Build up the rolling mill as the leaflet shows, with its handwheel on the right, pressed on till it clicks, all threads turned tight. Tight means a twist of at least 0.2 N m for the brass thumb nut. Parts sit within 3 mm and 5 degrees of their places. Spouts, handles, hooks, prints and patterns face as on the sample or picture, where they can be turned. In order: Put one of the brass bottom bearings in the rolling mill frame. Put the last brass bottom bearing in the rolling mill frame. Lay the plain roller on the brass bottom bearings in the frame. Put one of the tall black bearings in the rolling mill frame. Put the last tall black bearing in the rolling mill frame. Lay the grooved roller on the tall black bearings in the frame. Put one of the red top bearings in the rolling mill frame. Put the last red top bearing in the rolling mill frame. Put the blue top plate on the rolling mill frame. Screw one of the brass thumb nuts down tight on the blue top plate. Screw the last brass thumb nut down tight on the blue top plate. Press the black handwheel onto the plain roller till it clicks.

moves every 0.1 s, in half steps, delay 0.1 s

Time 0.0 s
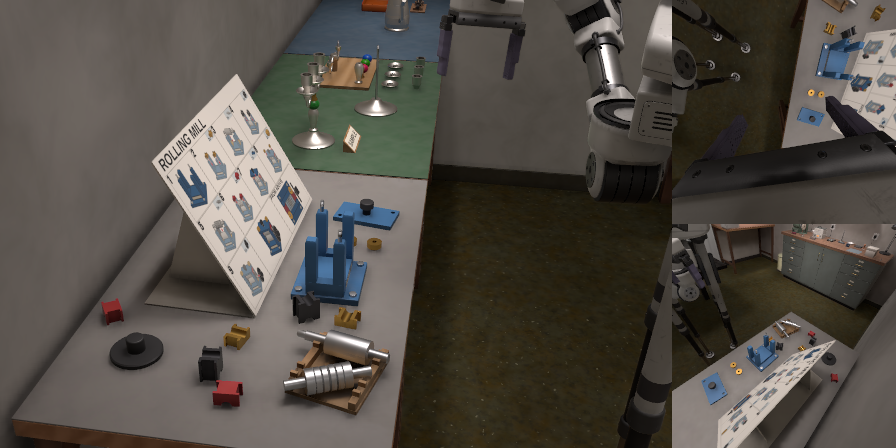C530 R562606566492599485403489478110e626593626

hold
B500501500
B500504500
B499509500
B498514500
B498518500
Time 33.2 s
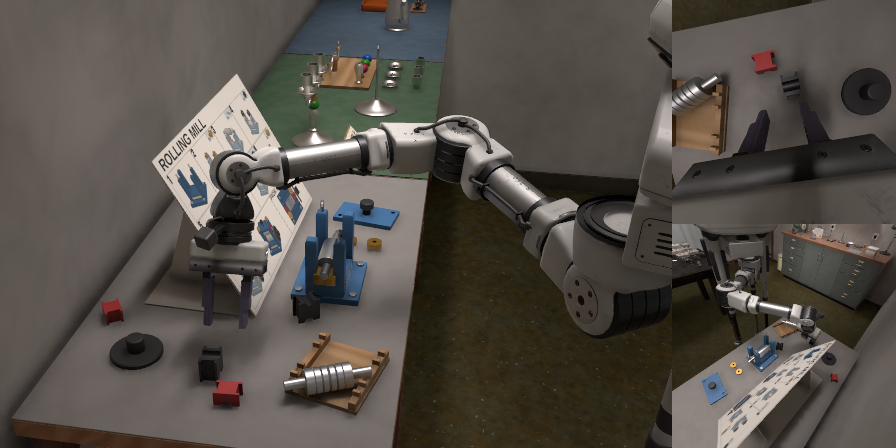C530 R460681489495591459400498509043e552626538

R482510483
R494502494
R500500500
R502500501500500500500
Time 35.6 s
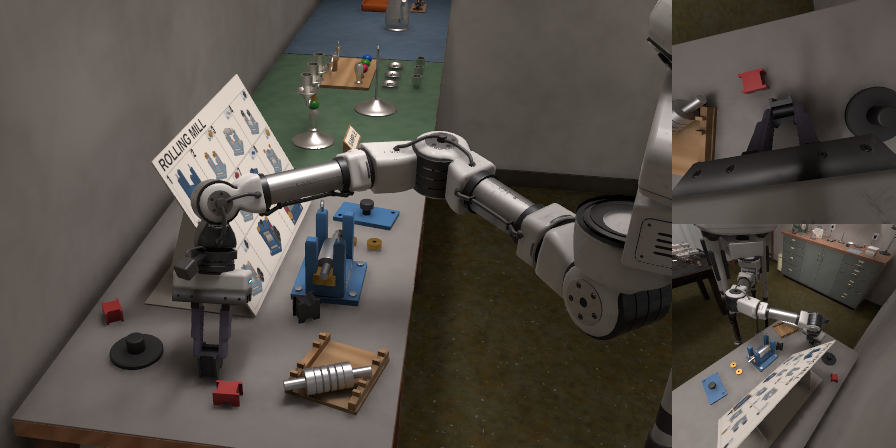C530 R457687483496591458401501512028e545631534

R508482514507536495500
R516480520507536495500e532454509
R524478527506536497500
R529474534506536497500
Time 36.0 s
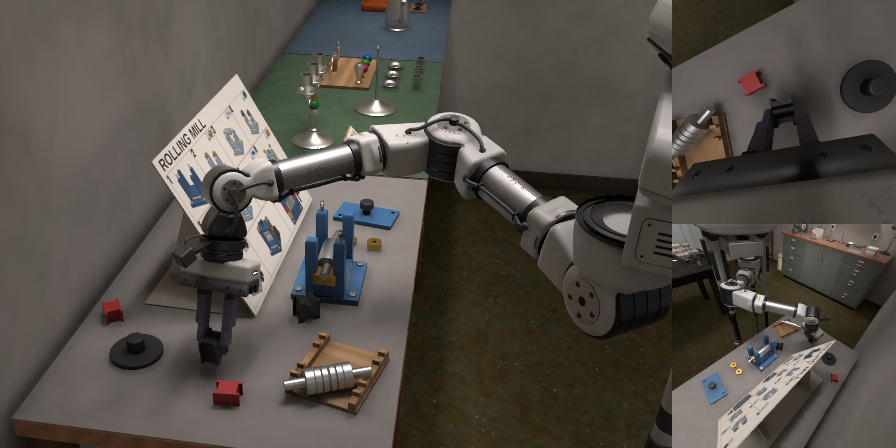C530 R458683485489593465407503536028e550623536

R535470540505536498500
R541466546504536497500
R550462555504536497500e573468517
R556460561503536499500e580484521
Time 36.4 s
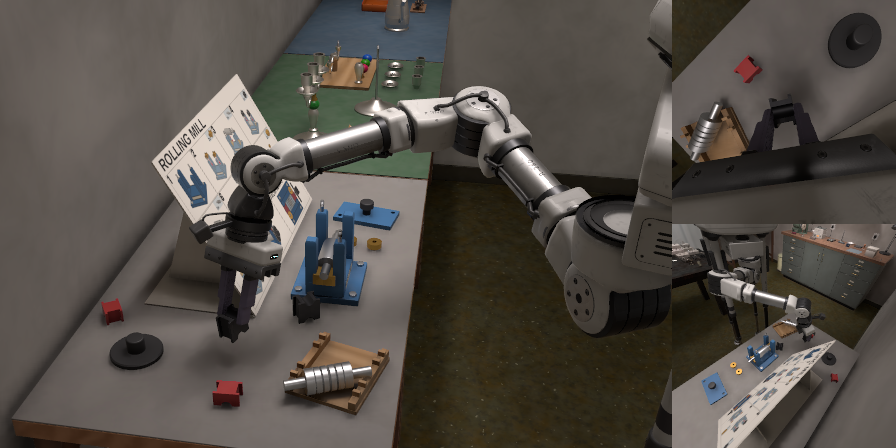C530 R466677494483595472420503559028e561614539

R562458566504536500500e588498523
R566456571502536501500e592500519
R564456570502536501500e593488510
R562458566502536501500e586492506
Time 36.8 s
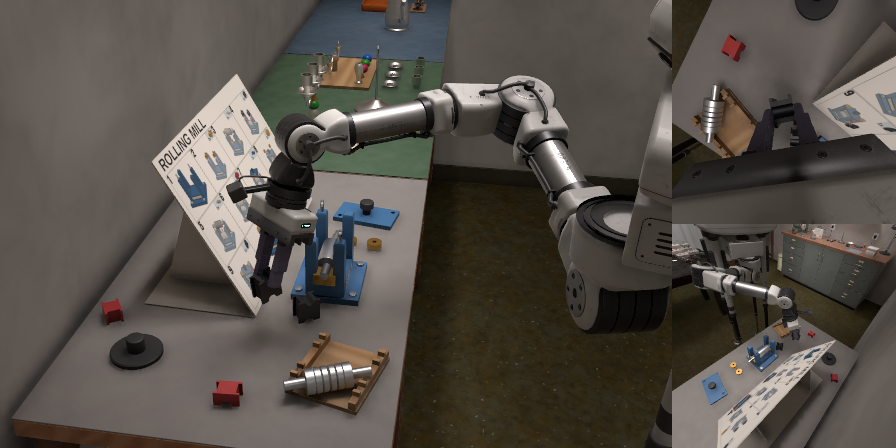C530 R478669508476595480438501579028e579612543

R556462561503538504500e581506506
R551470556500538504500
R545474550500536504500
R538478544500536504500
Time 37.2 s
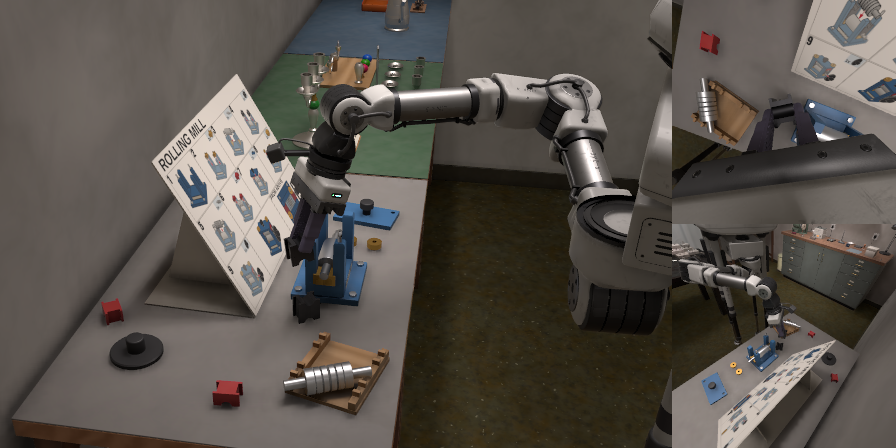C530 R491661521469595489463499593028e597611544

R532484536499536506500e550500493
R528490532499536506500e543518501
R521494528498536508500e535514499
R516498520498536508500
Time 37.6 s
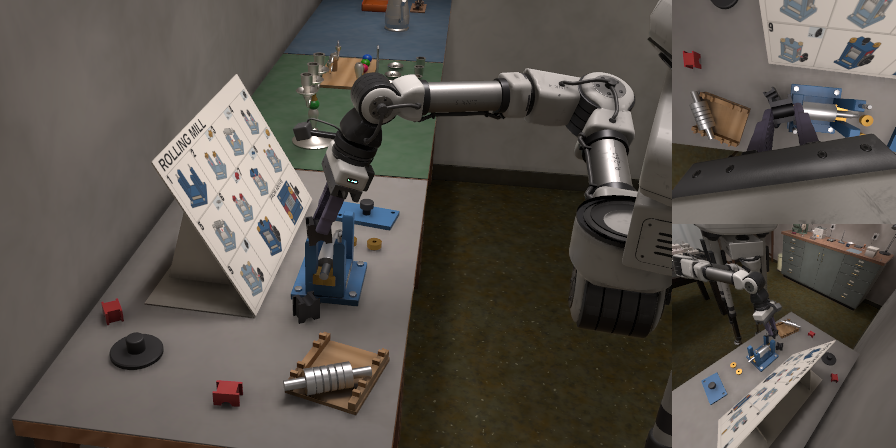C530 R497658528464593496485499599028e608611543

R509502512498534508500
R505504507498528508500
R502504505499518506500
hold
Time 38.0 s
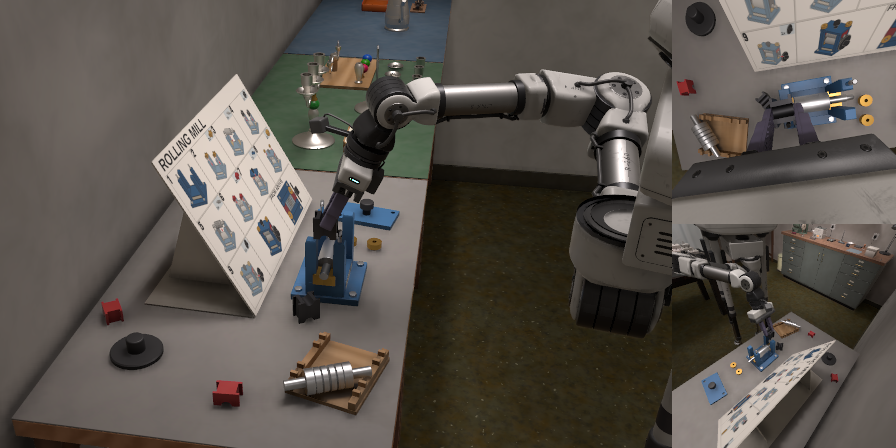C530 R500658532459591505513500599028e614610541

hold
hold
R500506500
R500516500
R499530497
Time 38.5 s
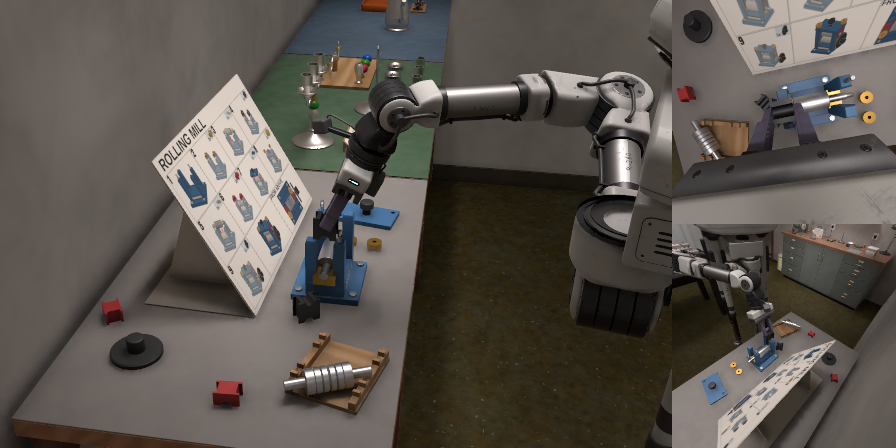C530 R500659533458590506516501599028e614610541

R501540498
R500554500
R500560500
R500550500
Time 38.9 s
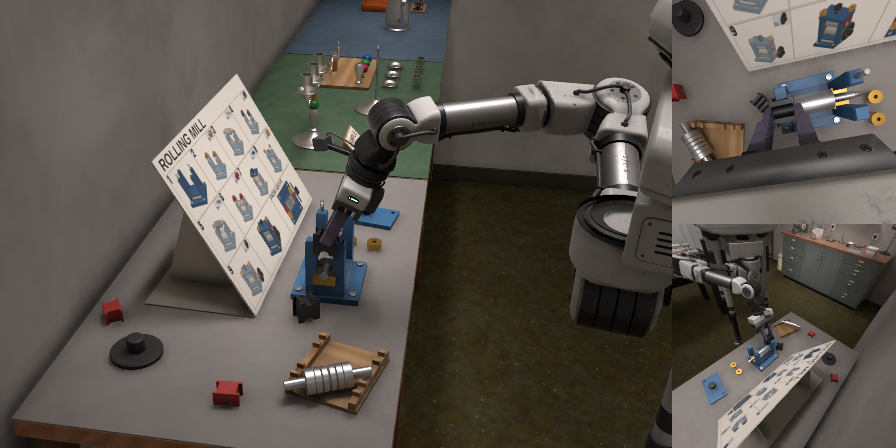C530 R500668532458590506516501599028e614613542

R501534498
R501516498
R500504500
hold
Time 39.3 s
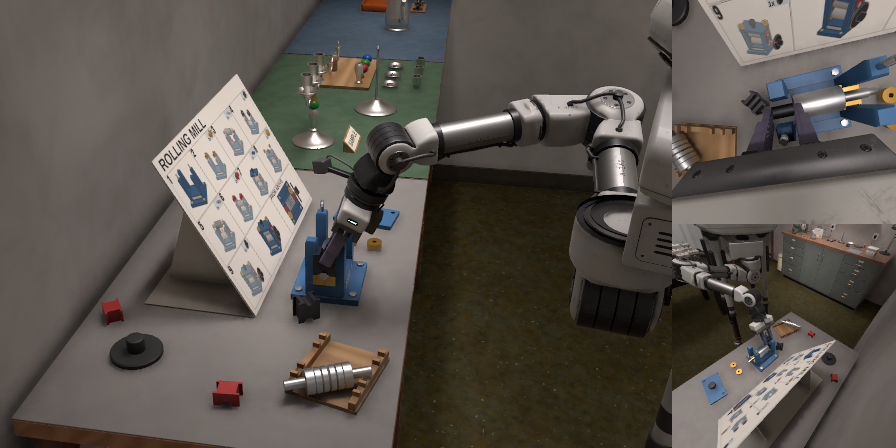C530 R500676532458590506516501599028e614616543

hold
R500500500500500500511
hold
hold
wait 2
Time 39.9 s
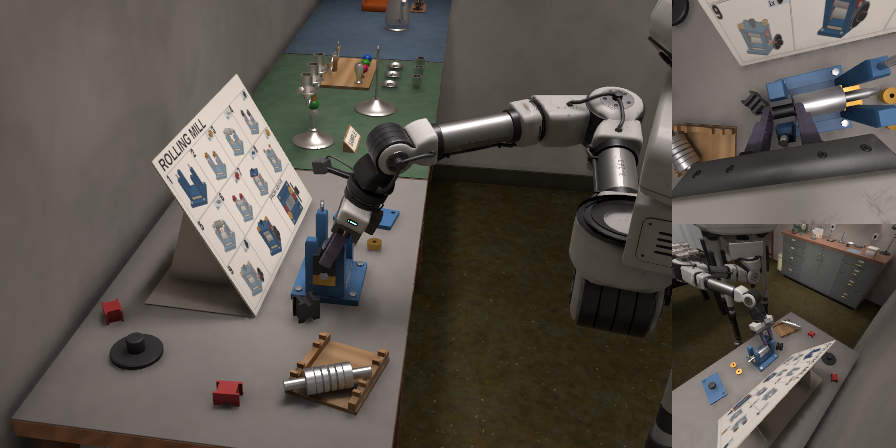C530 R500676532458590506516501599039e613616544

hold
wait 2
R500478500
R500456500501500498505
R502440501506494490500
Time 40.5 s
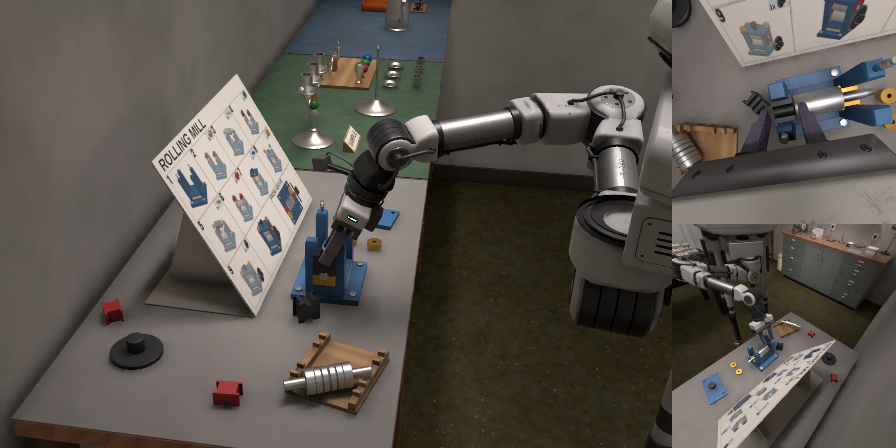C530 R500673532458591506516501599039e614615543

R503440499507488479500e465470497
R498452495509484471500e443484505
R489470487510482469500e425500511
R473488474510480469500e406500509
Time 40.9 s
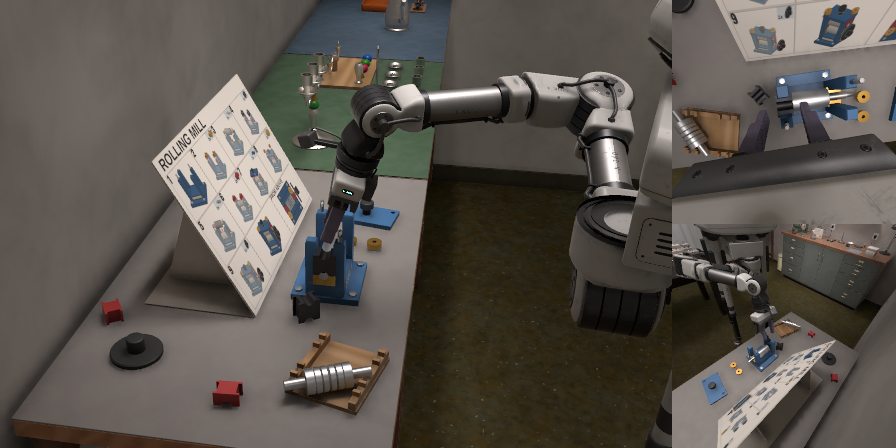C530 R500662532472596509506493600044e607610543

R462502465509480468500e392494502
R456512460507482467500e382508499
R454518459507482467500e383514492
R462526465506480469500e394510485
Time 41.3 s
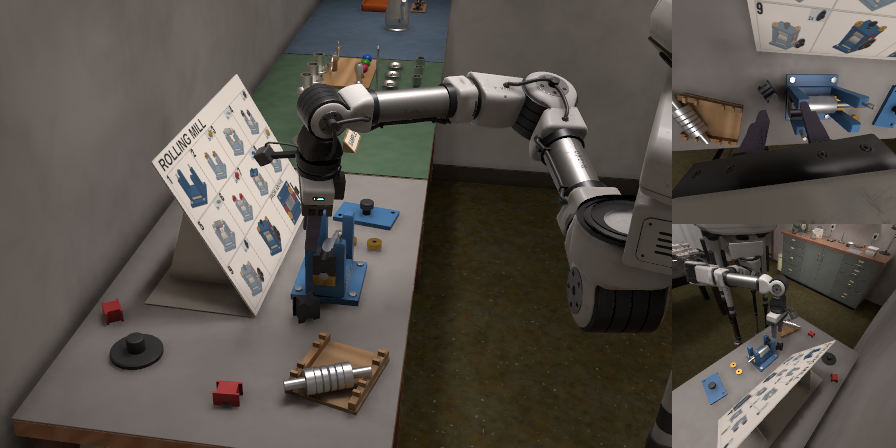C530 R492663524494599512490488599044e585610544

R472532473504480468500e410498477
R482540479502480467500e422496475
R491546483501480466500e428504476
R499552490500482468500
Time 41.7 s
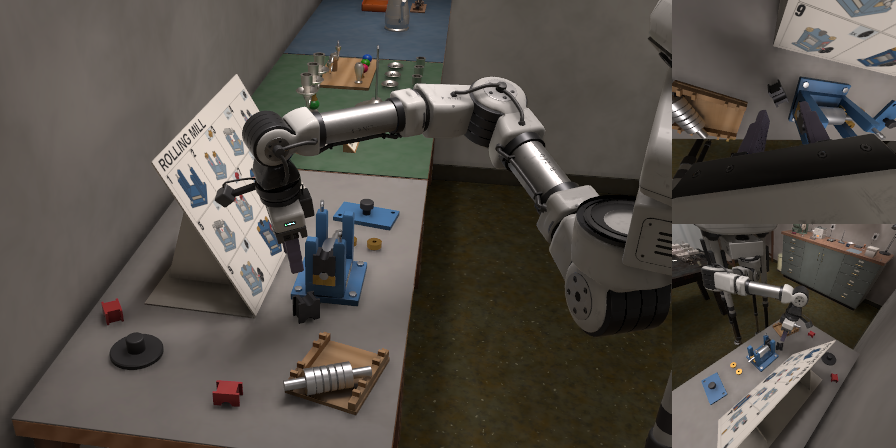C530 R487670519516598515472489595044e565611539

R505558496499482470500
R510554499497484473500
R511546501496488477500e472514489
R508526502
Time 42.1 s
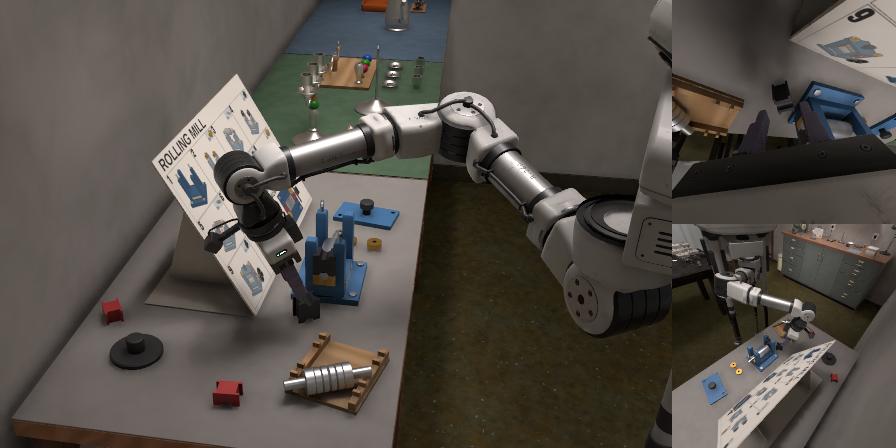C530 R488681518534592517459499591044e553616536

hold
R500498500500500500500
hold
hold
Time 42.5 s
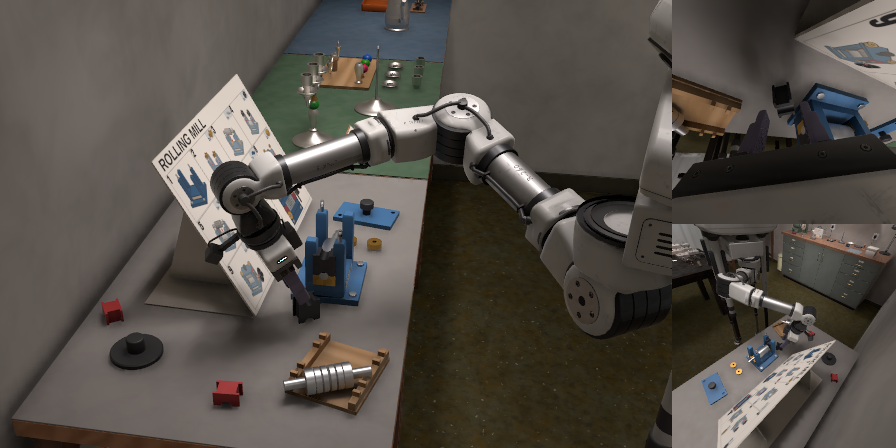C530 R488683518537591517458500591044e551617535

R505514503
R510528506
R512534507
R510530506
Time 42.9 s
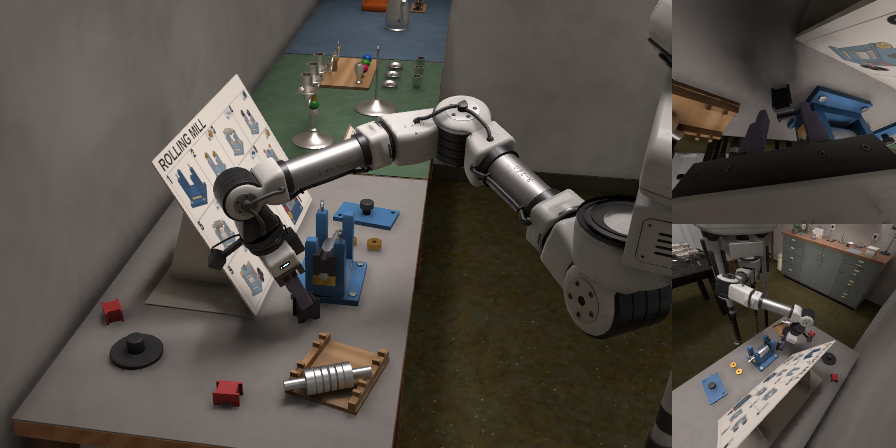C530 R490687519537591517458500591044e552618536

R507518504
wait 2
R500500500500500500460
R500500500500500500460
R500500500500500500460
hold
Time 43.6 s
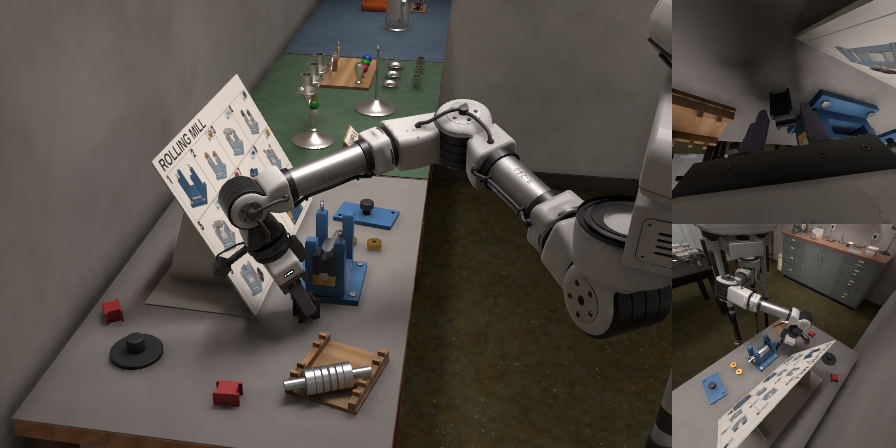C530 R491690520537591517458500591044e553620537

R498500499500500500463
hold
R500500500
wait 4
R499482497497494501500
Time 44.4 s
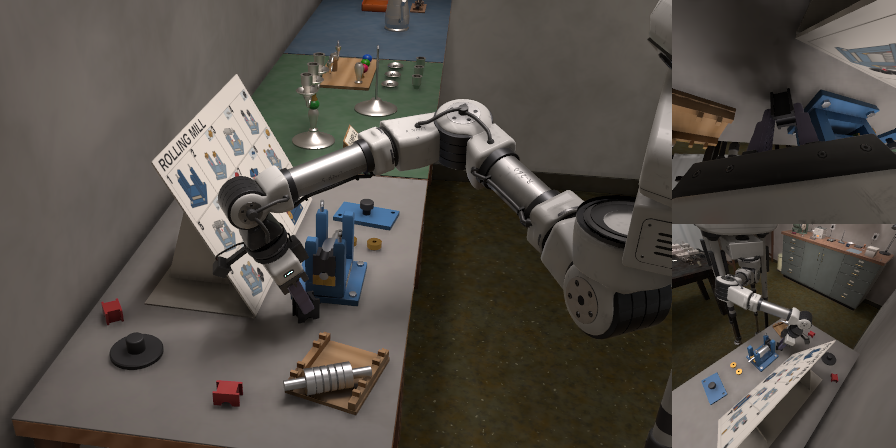C530 R491690520537591517458500591028e553620537

R496466495495486502500
R490454492491476504500
R490452490488468505500
R488450489488464505500
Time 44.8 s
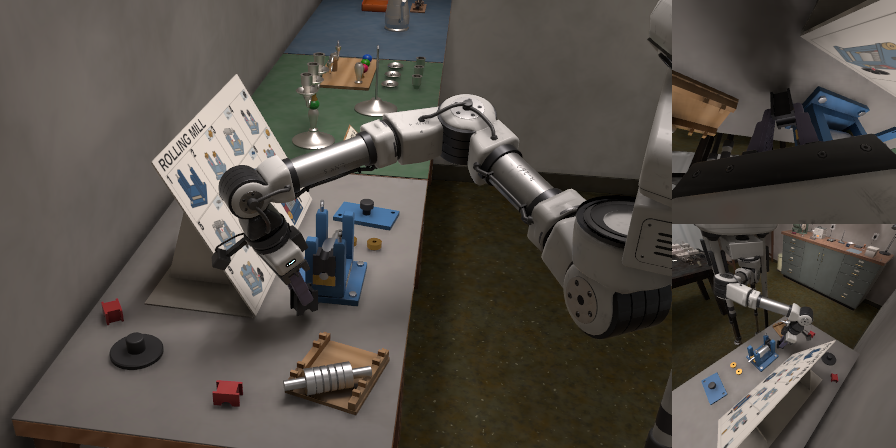C530 R490685519534593517449503586028e554617537

R488450489488464505500
R487452486488464505500
R488454489488464505500
R490458492490464506500
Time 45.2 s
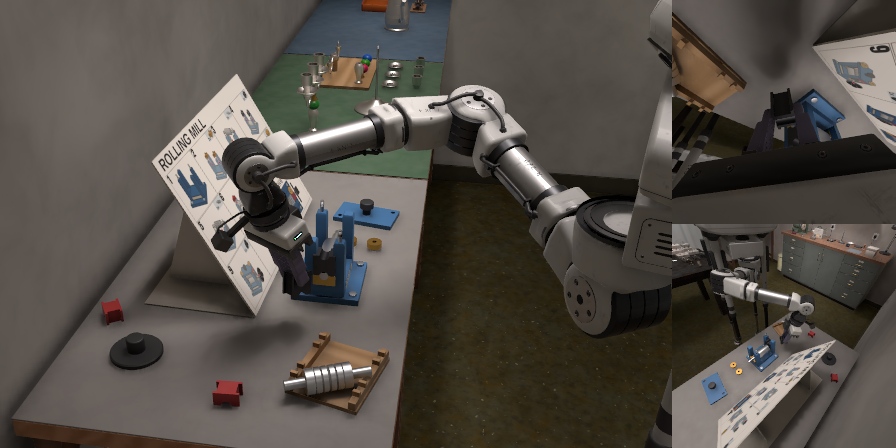C530 R487674516526595517428507569028e557613537

R493462496490464506500
R496464500493464505500
R499466502493464505500
R502468505493462505500
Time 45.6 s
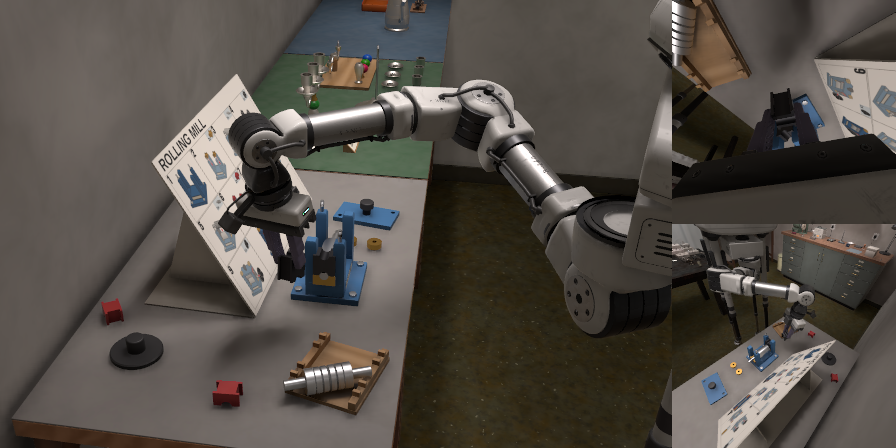C530 R486666515517597516412508546028e560611537

R504470509494462506500
R506472515494464506500
R507474516494464506500
R512476520496462507500
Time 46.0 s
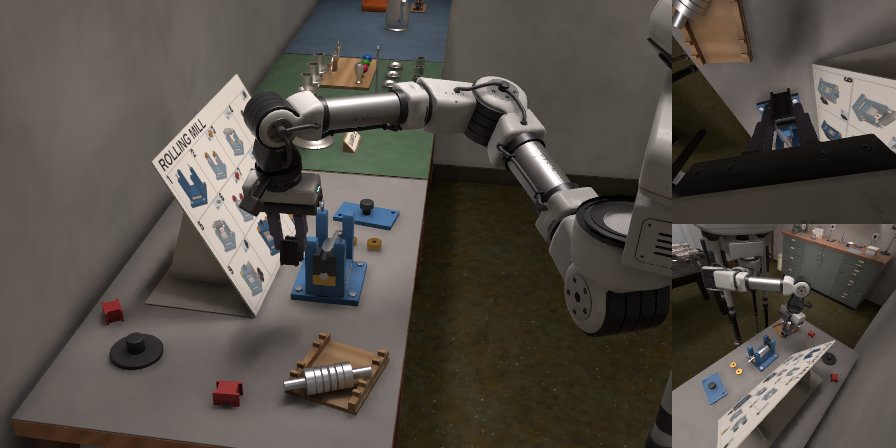C530 R486661517510598515403506523028e565611539

R514478524499462506500
R517480528499462506500
R519482531497464505500
R522482535499464506500
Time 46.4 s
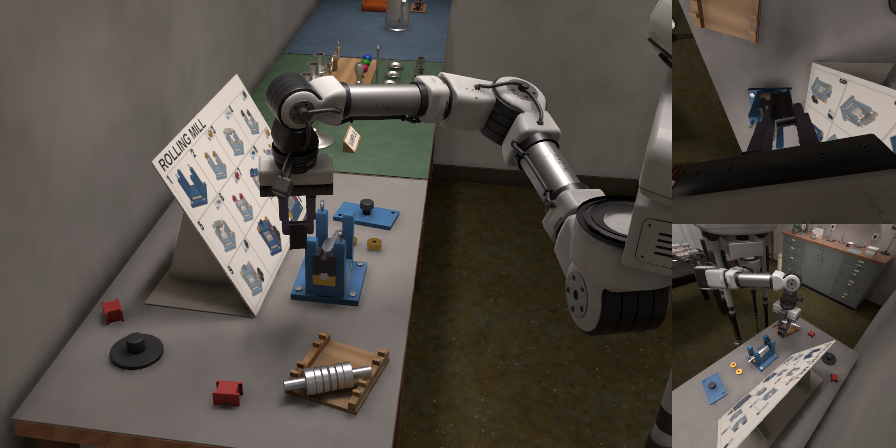C530 R489655522500599514400501491028e573612542

R524484539501462507500
R529486543501462507500
R529488546502462505500
R530490549503462506500
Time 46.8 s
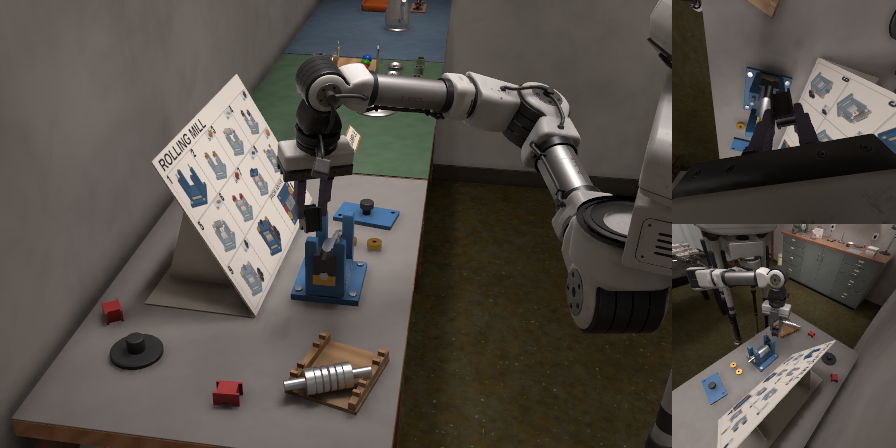C530 R494652530491599512407496464028e584616545

R530492549505464507500
R528494548505464507500
R526498544505462507500
R521500541505462507500
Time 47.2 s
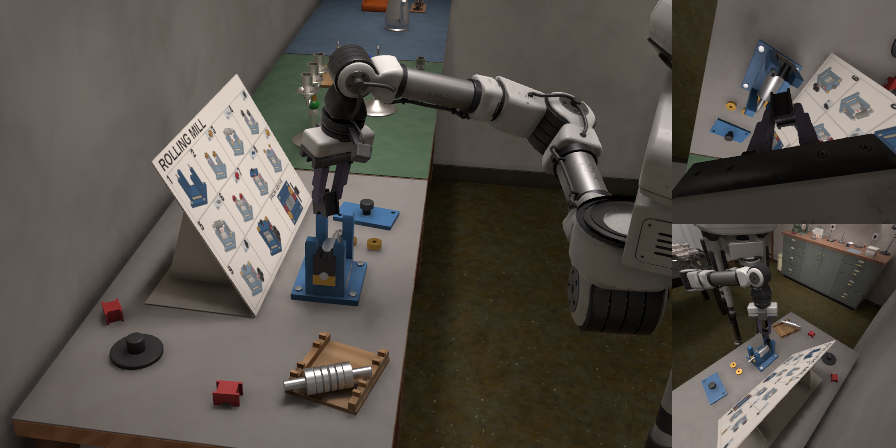C530 R500651540482598511420492440028e595621547

R518502537507464508500
R515504536508464507500
R511508534510464508500
R509512530510464508500
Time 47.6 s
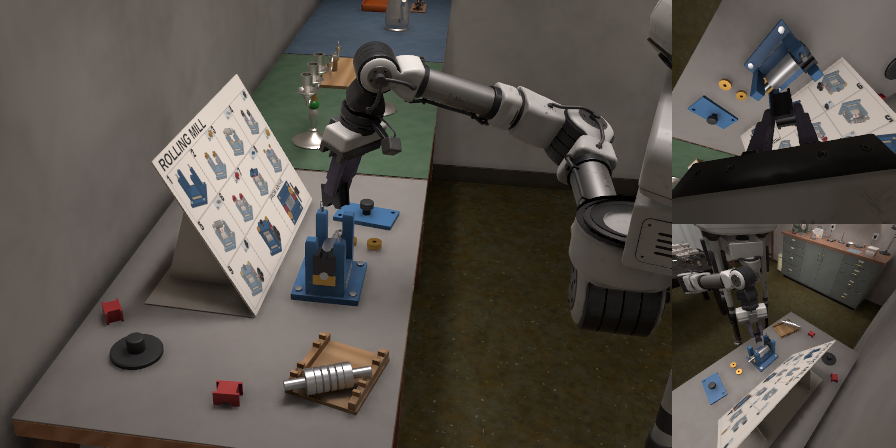C530 R504651548474596510438491422028e604627548

R504514525509464509500
R501516523510464508500
R497518521511464509500
R495520518511468509500
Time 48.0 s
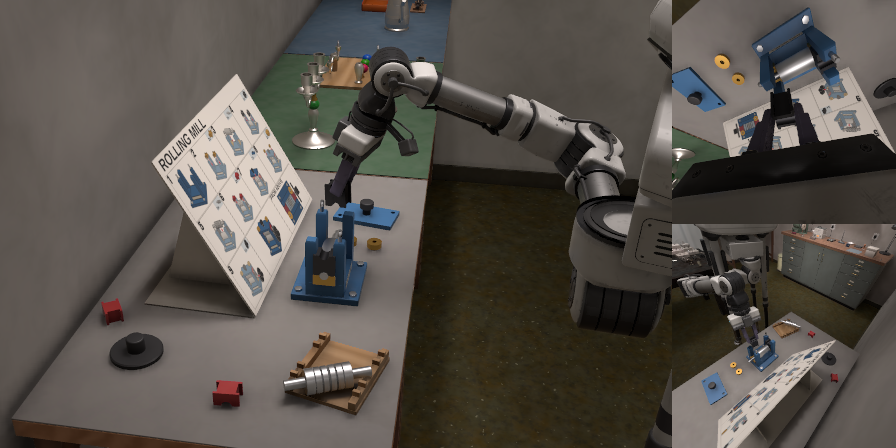C530 R505654554465593508464495407028e609634548

R495518513510472508500e509538500
R496510507507482504500e502526501
Re503506499
hold
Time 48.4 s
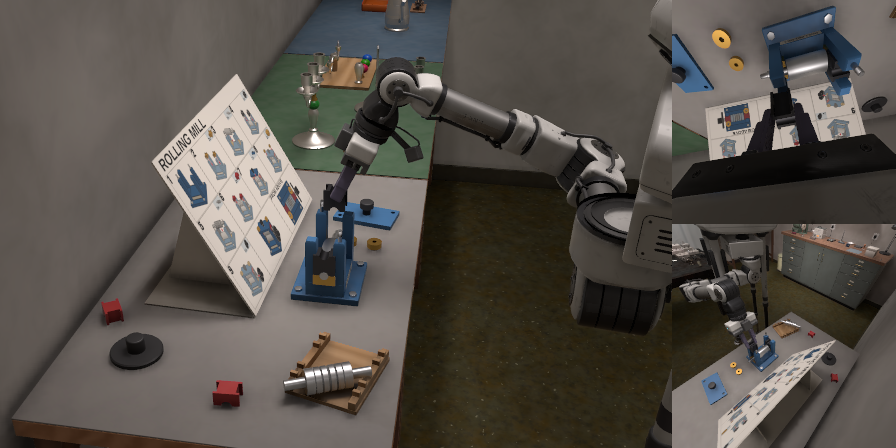C530 R504658558459591507484500401028e610640548

hold
R500506500
R501518498
R501530498499500502500
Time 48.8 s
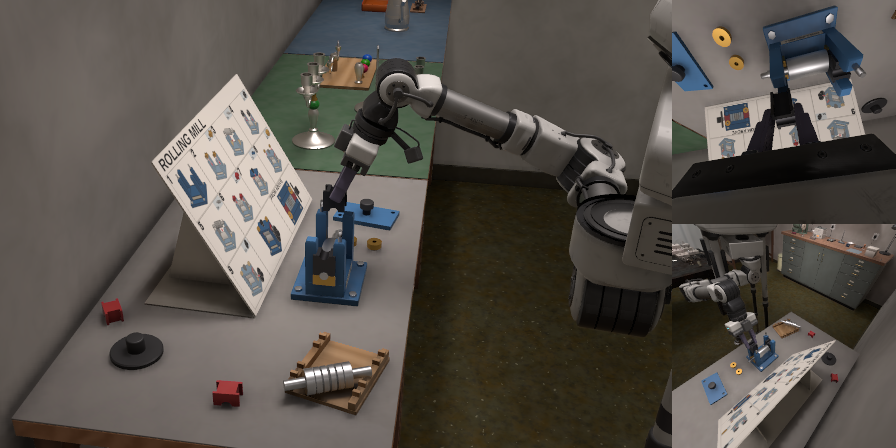C530 R504658557459591507484500401028e611640548

R500538500
R500554500
R500562500
R500552500
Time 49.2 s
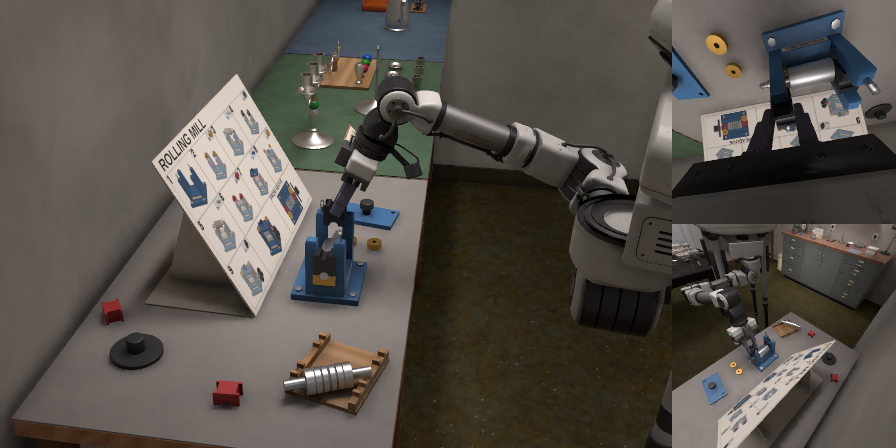C530 R504667557458591506484500401028e612645547

R500534500
R500518500
hold
hold
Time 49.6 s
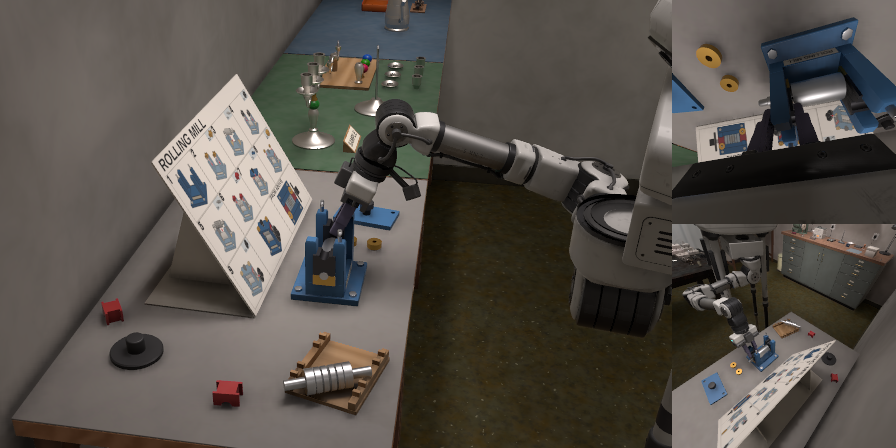C530 R504675557458591506484500401028e614650546

R500498500500500500511
R500500500
hold
hold
hold
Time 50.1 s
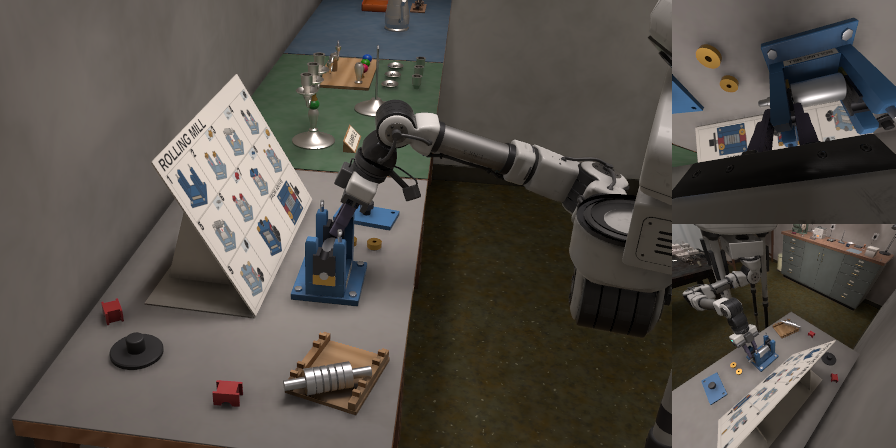C530 R504675557458591506484500401033e614650546

hold
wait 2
R500478500
R504452497501498498512
R517426489502496497500
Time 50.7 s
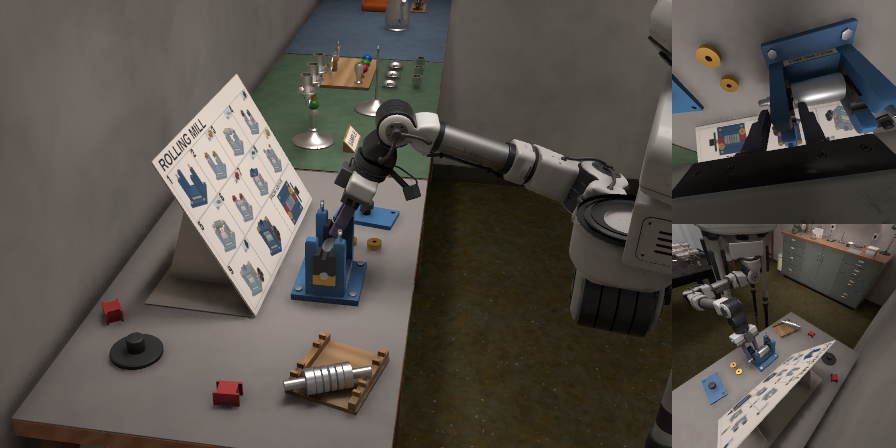C530 R504674557458591506484500401039e614649547

R534414475501492494500
R539430446500486491500
R535458416501482489500
R527492398500484491500e501492498
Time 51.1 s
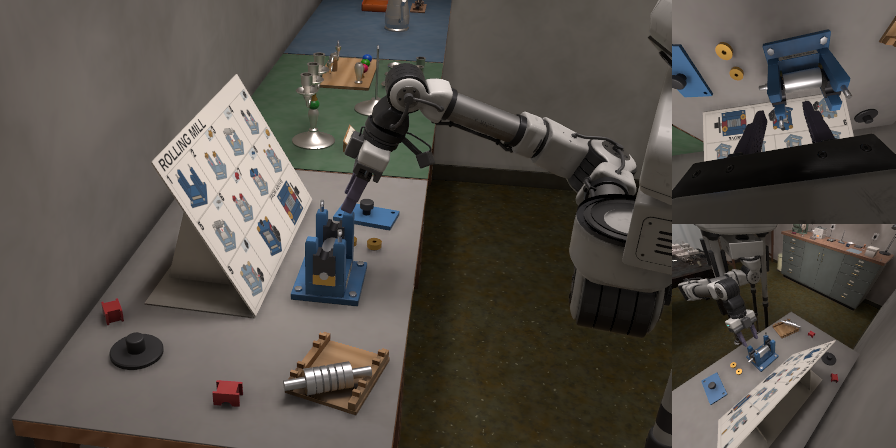C530 R510658551462592505490501400051e615639547

R520514390499488493500
R512530388499488493500
R507534389499488493500
R502538389499488493500
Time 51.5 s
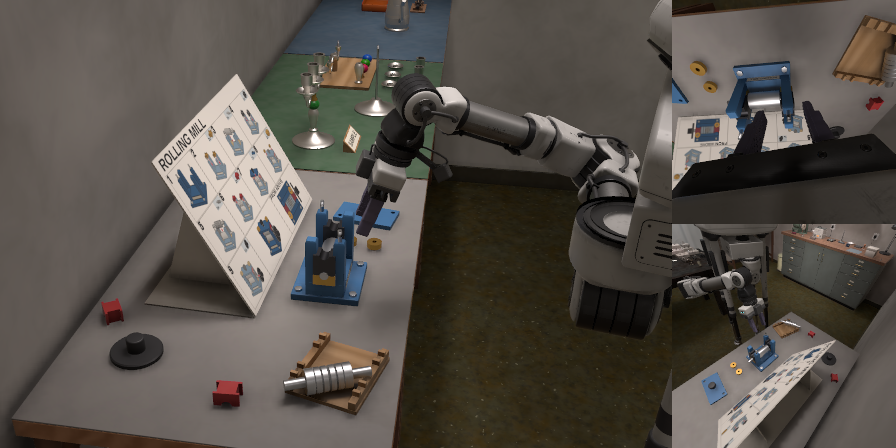C530 R515660529467594502500503400051e615638547

R497540391499488493500
R488540393498488492500
R483540395498488492500
R475542397498488495500
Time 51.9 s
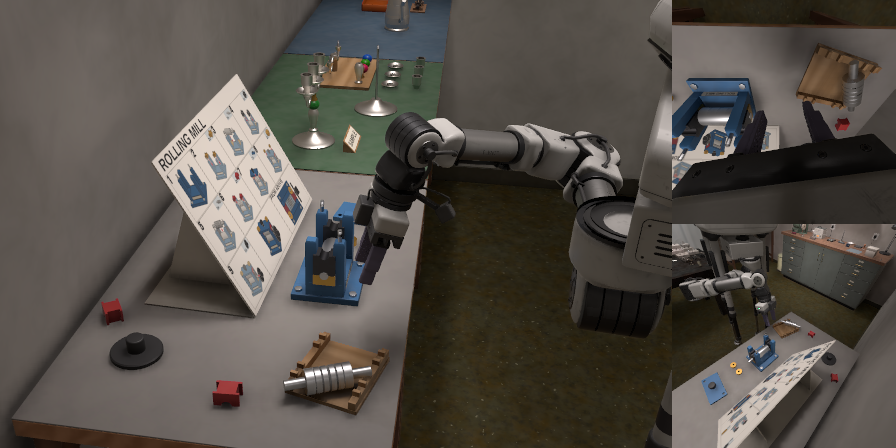C530 R514668506473596500509502400051e606637548

R469542398498488495500
R465542403498486495500
R462542408498488495500
R466534426498490495500
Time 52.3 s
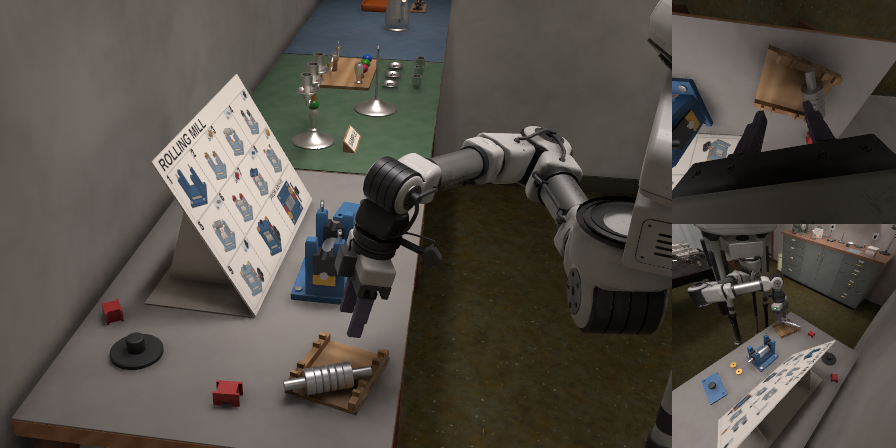C530 R509677484477597497518501402051e585635549

R474522449
R487510474
R495504493
R500500500500498500500
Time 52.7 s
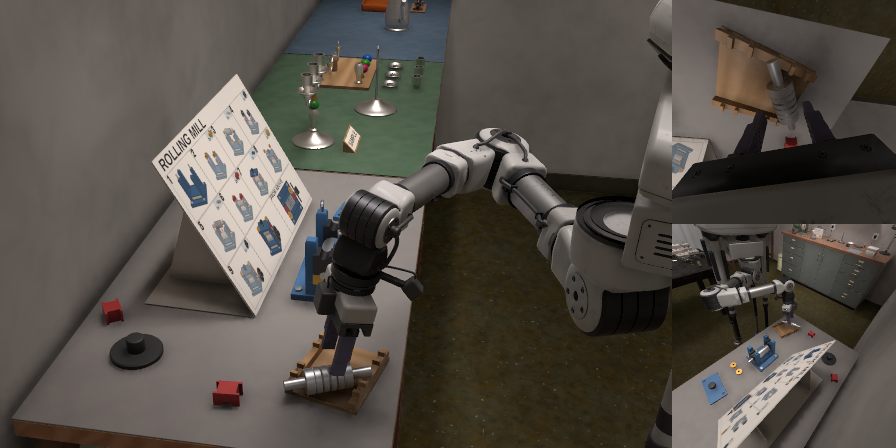C530 R503683473480598495523500403051e570635546

hold
hold
R498512499
R497524498
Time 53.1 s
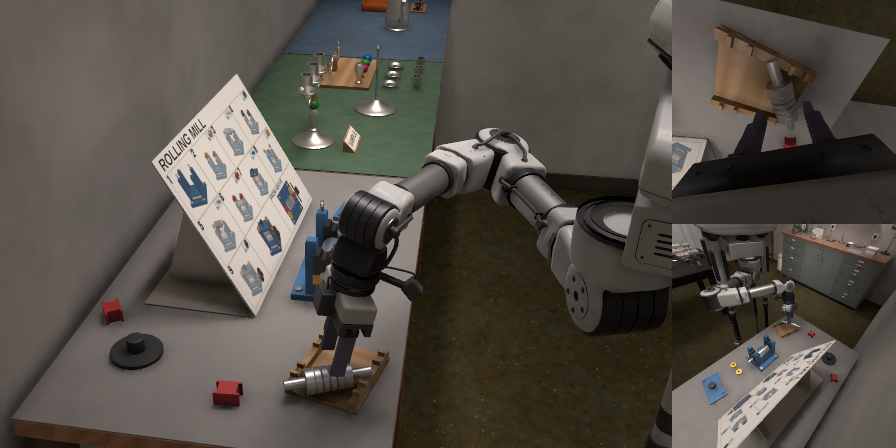C530 R503683473480598495523500403051e570635546

R496530500
R494532499499498502500
R494530499
R497526498
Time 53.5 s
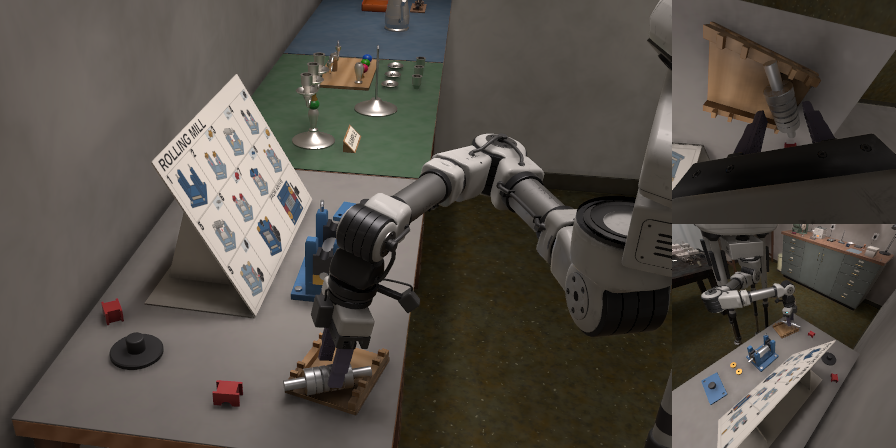C530 R502688472480598495524500403051e570638546

R498514499
hold
R499500502
R499500502500500500460
R500500500500500500460
R500500500500500500460
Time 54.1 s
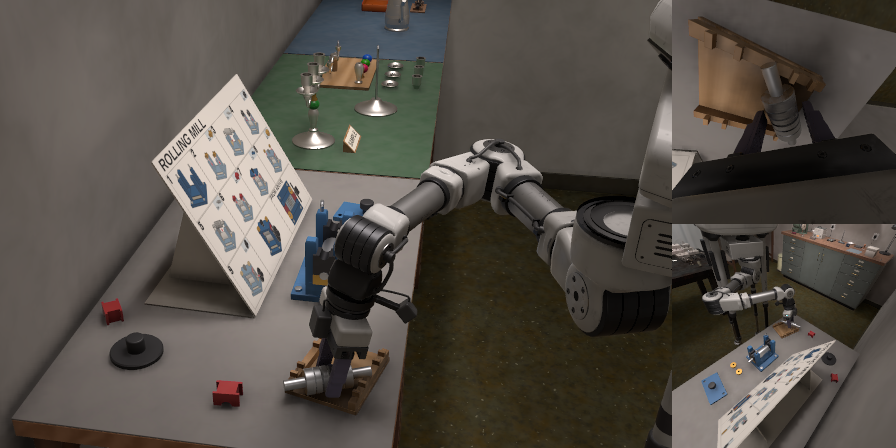C530 R502692472480598494524500403051e569640546

hold
hold
hold
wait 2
R500500500500500500462
